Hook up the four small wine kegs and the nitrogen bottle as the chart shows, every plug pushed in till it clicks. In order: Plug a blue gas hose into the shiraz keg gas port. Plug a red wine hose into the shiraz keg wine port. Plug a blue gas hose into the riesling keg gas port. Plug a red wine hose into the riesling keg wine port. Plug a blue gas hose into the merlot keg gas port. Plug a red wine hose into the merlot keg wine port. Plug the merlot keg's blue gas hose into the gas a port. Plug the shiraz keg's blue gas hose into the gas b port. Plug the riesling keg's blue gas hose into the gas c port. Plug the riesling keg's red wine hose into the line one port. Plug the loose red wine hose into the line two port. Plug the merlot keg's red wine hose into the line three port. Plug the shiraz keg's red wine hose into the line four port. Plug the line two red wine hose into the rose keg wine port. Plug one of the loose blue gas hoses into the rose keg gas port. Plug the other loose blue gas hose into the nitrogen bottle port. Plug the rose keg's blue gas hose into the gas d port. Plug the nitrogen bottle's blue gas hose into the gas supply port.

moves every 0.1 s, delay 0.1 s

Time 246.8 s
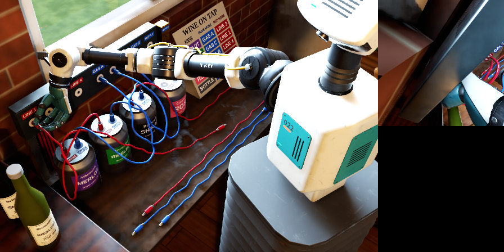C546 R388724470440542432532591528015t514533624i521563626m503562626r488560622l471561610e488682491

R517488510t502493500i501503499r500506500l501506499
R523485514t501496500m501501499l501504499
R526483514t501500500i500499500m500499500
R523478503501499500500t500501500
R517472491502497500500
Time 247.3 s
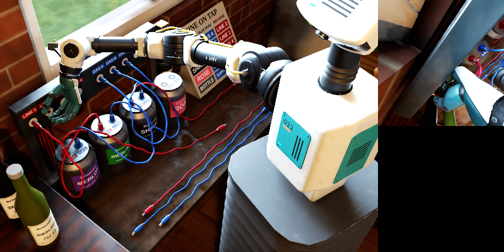C546 R397717476440542432532590528023t516527624i521565625m504566625r488566622l472568609e497672505

R514472483503496499500
R513476483505496499500
R510486488
R506493495
hold
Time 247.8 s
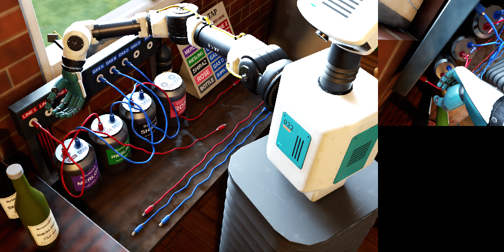C546 R402708469444547432531588535023t516528624i521565625m504565625r488566622l472568609e499659509

hold
hold
hold
hold
R503498498
hold
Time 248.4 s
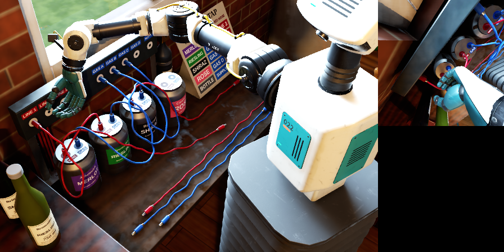C546 R402708470444546431531589534023t516528624i521565625m504565625r488566622l472568609e499658509

hold
R502498500500500499500
hold
R502498499
R503498499501500500500
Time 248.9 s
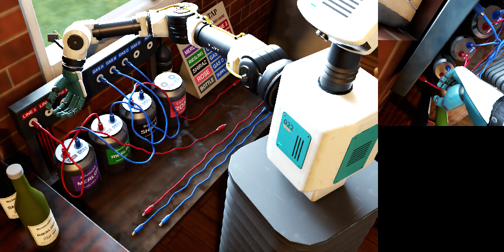C546 R402708470444547431532588534023t516528624i521565625m504565625r488566622l472568609e499660509

R504497500502499500500
R504496501502499499500
R504497501502499499500
hold
hold
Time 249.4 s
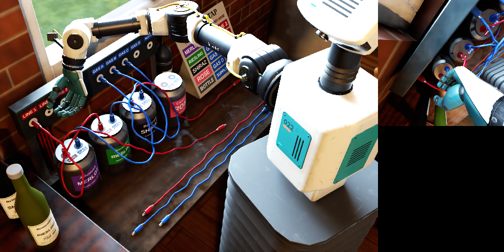C546 R403708470446549432533587537023t516528624i521565625m504565625r488566622l472568609e499658509

hold
B501504500
B505516500
B509532499
R503496493 B512542499
B512541499
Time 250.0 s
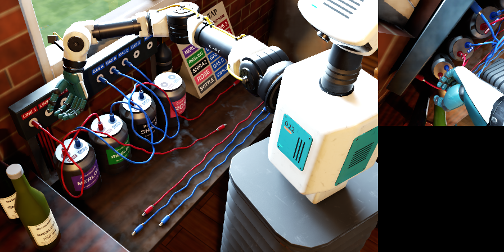C546 R406708461446549432533587537023t516528624i521565625m504565625r488566622l472568609e502658498

B509530500
hold
hold
hold
hold
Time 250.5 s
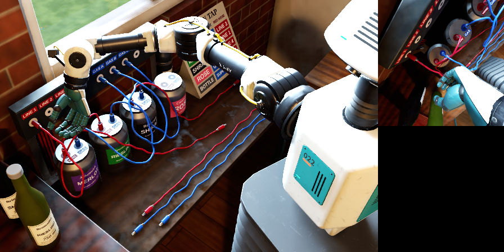C546 R408708453446549432533587537023t516528624i521565625m504565625r488566622l472568609e504659490

hold
hold
hold
hold
hold
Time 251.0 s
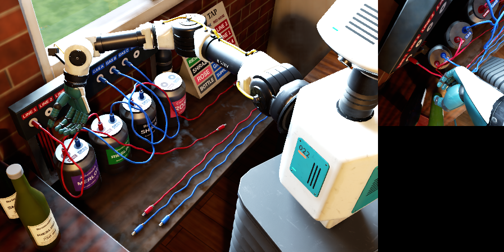C546 R408707451446550432532587538023t516528624i521565625m504565625r488566622l472568609e503658491

hold
R502499500
R503499494497503499500
R504500489494506497500
R505502484491510496500
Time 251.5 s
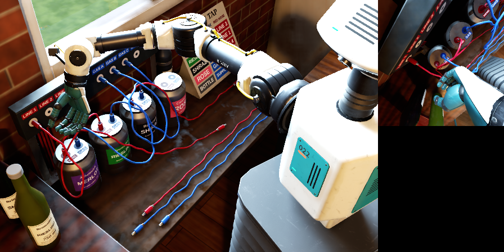C546 R408708451444548432534588534023t516528624i521565625m504565625r488566622l472568609e504659491

R506503482489512495500
R506503482488513494500
R506503481488513494500
R506504481488513494500
R507504481488513494500
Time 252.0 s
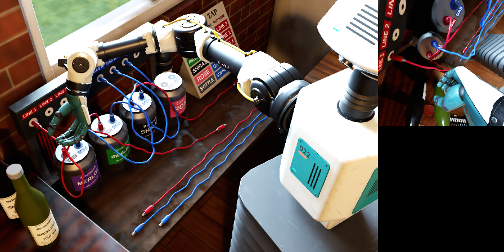C546 R410710443435541437548588508023t516528624i521565625m504565625r488566622l472568609e504659491

R507504481488513493500
R507504481488513494500e501501501
R506504481488513494500e502502501
R506505482488513494500e502503501
R507507482488513494500e502508501
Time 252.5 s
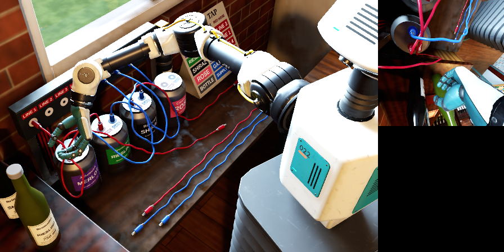C546 R412713433424537446556579476023t516528624i521565625m504565625r488566622l472568609e505659492

R507506482487513494500e504509501
R507506484488512494500e505509502
R508508485488512494500e505511502
R508508485488513494500e506511502
R508507486488513494500
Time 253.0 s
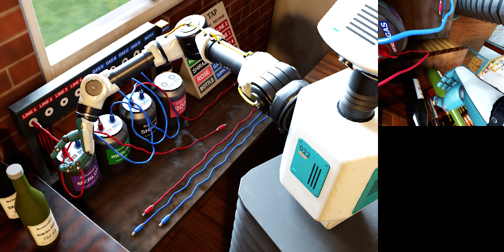C546 R415717426418535455556567450023t516528624i521565625m504565625r488566622l472568609e507662492

R507506489490511495500
R505504492493508497500
R503501496496504498500
hold
hold
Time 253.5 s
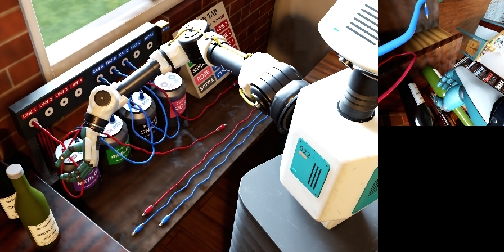C546 R417720423414535463551555434023t516528624i521565625m504565625r488566622l472568609e509665493

hold
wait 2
R502500498499501500500
R503503497497504499500
R505509495493508498500
R507514494490513496500
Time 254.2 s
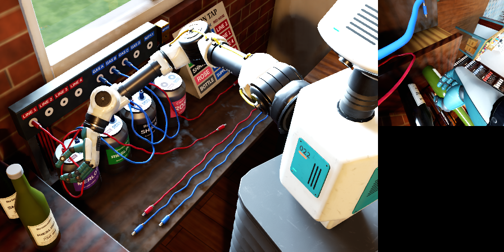C546 R417721422413535464550553431023t516528624i521565625m504565625r488566622l472568609e510668493

R511518493486518494500
R513521493483522493500
R516523493480525491500
R519523495477528490500
R521522497476530489500
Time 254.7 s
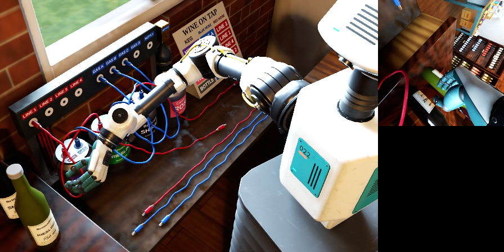C546 R423732421409539486525525406023t516528624i521565625m504565625r488566622l472568609e521684493

R524523500475532489500
R525521502475533489500
R526519505475533488500
R526516506476532489500
R525514507479529491500
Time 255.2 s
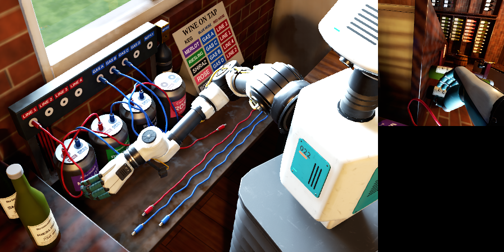C546 R437744424421559517464479409023t516528624i521565625m504565625r488566622l472568609e541701488

R523512507482525492500
R521509507485522493500
R516506506489517495500
R511504503493511497500
R505502501497505498500
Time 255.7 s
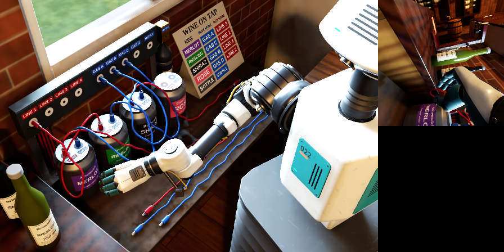C546 R447750428436572525434465433023t516528624i521565625m504565625r488566622l472568609e553708482

R501500499499502499500
hold
hold
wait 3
R498499498
hold
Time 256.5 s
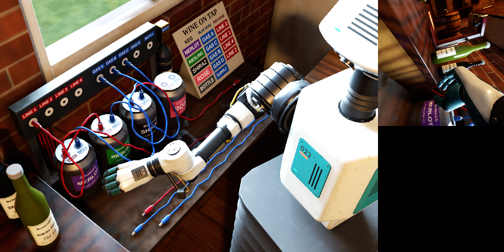C546 R447750429437573526433465435023t516528624i521565625m504565625r488566622l472568609e554709482

hold
hold
R503501500498504499500
R507504502495508498500
R510506504492512496500
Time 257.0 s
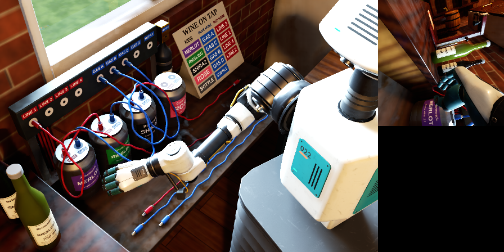C546 R449751430440575527428463441023t516528624i521565625m504565625r488566622l472568609e556710480

R512507506491514495500
R513508507490515495500
R513508508490516495500
R513508508490516494500
R513508508490516494500
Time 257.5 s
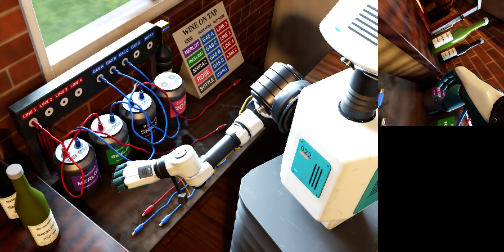C546 R456756434455585526412463470023t516528624i521565625m504565625r488566622l472568609e562713476

R512509507490516495500
R512509507490516495500
R512509507490516495500
R512509507490516494500
R511510507490516494500
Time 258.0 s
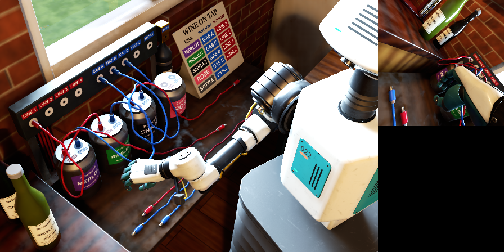C546 R462761438468592521405468499023t516528624i521565625m504565625r488566622l472568609e566715473

R511510506490516495500
R511509506491516495500
R510509506491516495500
R509510505490516495500
R509511504490516495500
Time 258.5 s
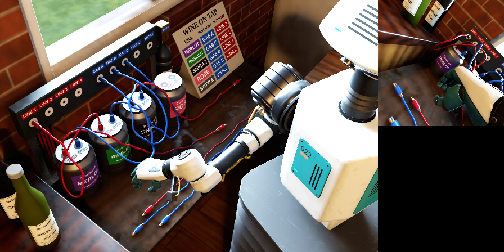C546 R468767441481598511407479530023t516528624i521565625m504565625r488566622l472568609e568716471

R508511503490516495500
R507510503490516495500
R506511503490516495500
R505511502491516495500
R504510501493513495500
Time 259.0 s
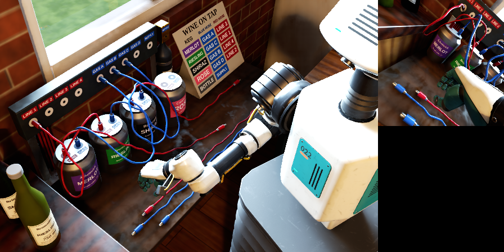C546 R472773443491600498418494557023t516528624i521565625m504565625r488566622l472568609e566717470

R503507500495510496500
R501503499497505498500
hold
hold
hold
R494514495
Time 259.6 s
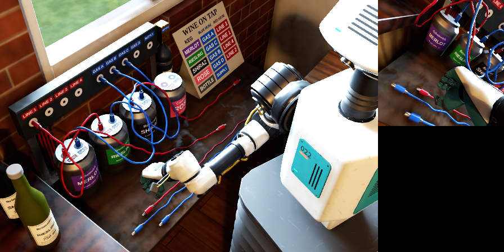C546 R473775443494600493424500565023t516528624i521565625m504565625r488566622l472568609e565718469

R489528492
R488532492
R491525493
R495520496
R499517498
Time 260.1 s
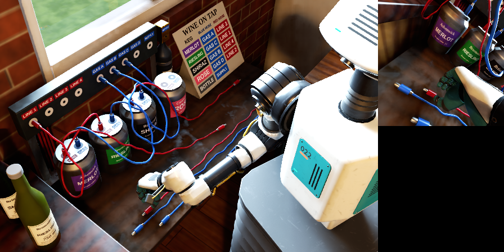C546 R469787440494600493423500564023t516528624i521565625m504565625r488566622l472568609e563724459

R500513500
R500509499
R500505499
hold
Rt500504500i500499500
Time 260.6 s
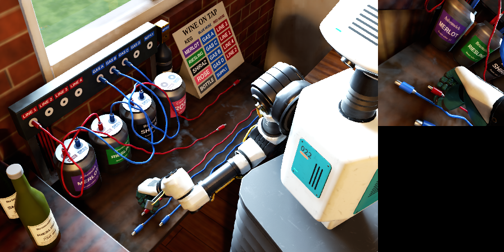C546 R468792440494600493423499564022t515528624i521565625m504565624r488566622l472568609e563725457

Rt501511498i500495499m500498500
Rt501518495i499492498m501496500
R501502499500501500500t501513495m501497499
R501501499t500502499i500499499m500500501l500501500
R501500498t500493501i500503500m500504501r500501500
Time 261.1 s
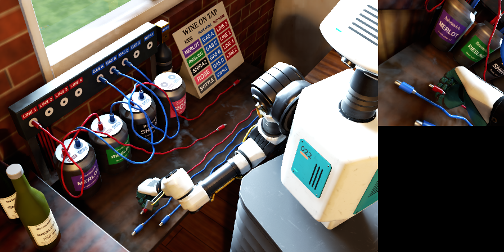C546 R468792440493600494424499565012t515536622i521563625m504563624r488566622l472568609e563725457

Rt500490503i500504501m500504502r500502500l500502500
Rt500490502i500505501m500505502
Rt500494501i500502501m500505502
Rm500505502
Rt500503501i500494500m500498502r500494500l500495500
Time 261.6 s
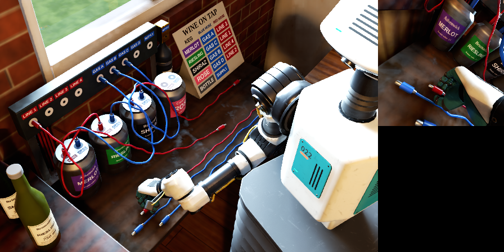C546 R468792440493600493424499565024t515527624i521568626m504565624r488568622l472570609e563725457

R501502500t500504500i500493499m500497501
Rt500505500i500493500m500496501r500494500l500495500
R501503499t500506500i500495500m500495500r500494500l500495500
Ri500495500r500494500l500495500
Rt500499500i500499500m500496501r500494500l500495500
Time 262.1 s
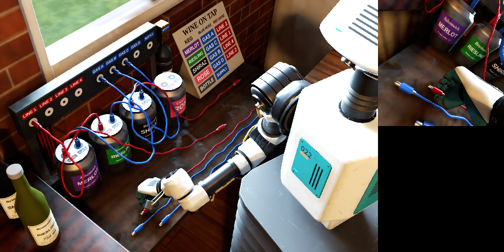C546 R468792440493600494424499565014t515532625i521560626m504561625r488560622l472563609e563725457

Rt500503499i500497499m499500500r500495500l500494500
R502504499t501507498i500495498m500499499
R502501499t501516495i500491497m500497499
R502497499t503524491i499487495m501495498
R501489499t503528489i499484494m500493498
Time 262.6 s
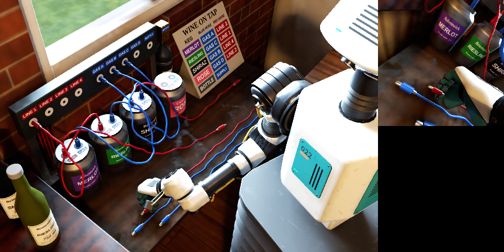C546 R468792440493600493424499565011t515533624i521559626m504559625r487554622l472556609e563725457

R501478499
R500469499t503527489r500499499
R500465499t503527489i499482494r500498499l500499500
R500470498m501492497l500498500
R500483498
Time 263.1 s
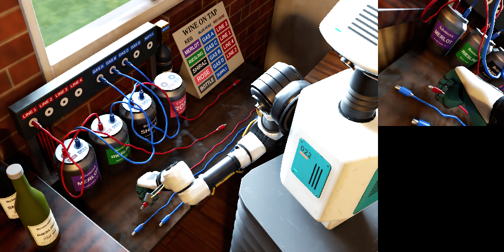C546 R469779440493600493424499565009t515535624i521560627m503560625r487555622l472555609e563722463

Rt503528488i498481492m501491496r500496499
hold
hold
hold
R497486496501501501500
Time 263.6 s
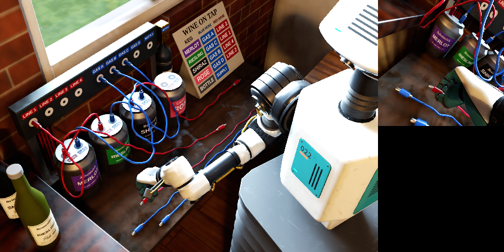C546 R469778440494600493424500565009t515535624i519560626m503559625r487553622l472554609e563722463

R493472491502503503500
R487458484502505505500
R484453480502507506500
R482449477501507507500
R483449477501507507500
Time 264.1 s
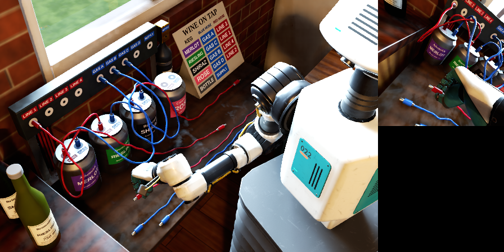C546 R462759433485599497430492571009t515535624i519560626m503559625r487553622l472554609e558727454

R484448478500506507500
R485448480499506507500
R485447482498505507500
R485446483497505507500
R486445484497505507500
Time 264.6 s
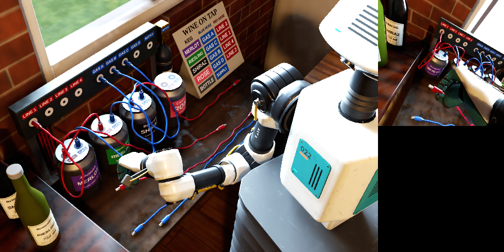C546 R454733424472596496439486578009t515535624i519560626m503559625r487553622l472554609e545731436

R488447485497505507500
R491455488498503506500
R495466491498502504500
R498481495499501502500
hold
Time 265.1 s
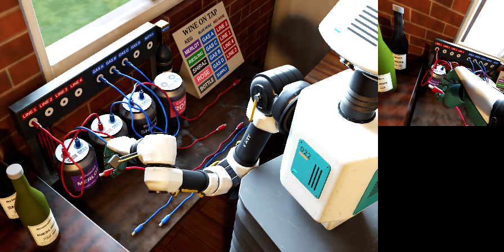C546 R450713419464593494445484582009t515535624i519560626m503559625r487553622l472554609e532730423

hold
R501499499
hold
B500500499
B502498491
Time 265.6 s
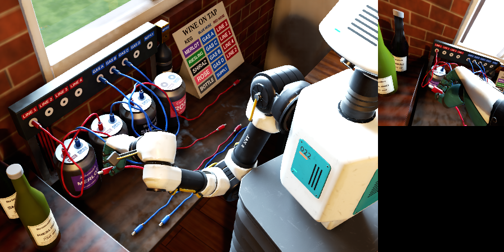C546 R450713419464593494445484582009t515535624i519560626m503559625r487553622l472554609e532730422

B504494476
B506489458
B508485444
B510482434
B511481430
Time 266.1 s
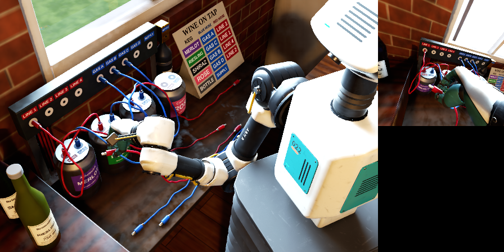C546 R451713442464593500458484589009t515535624i519560626m503559625r487553622l472554609e532730433

B510482431
B509484437
B507487451
B505491466
B502496484
